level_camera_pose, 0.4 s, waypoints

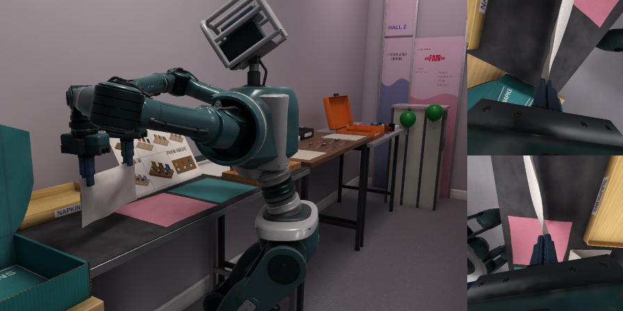R -311 248 1171, 1 100 0, -96 1 27, 2. L -366 260 990, 0 100 0, 96 0 -28, 2. Base. Camera 1263, 0 19 98, 100 0 0
R422562543501600500404501527002 L408565497500600500596500472002 B500500500

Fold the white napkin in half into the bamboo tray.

R422562543501600500404501527000 L408565498500600500596500471000
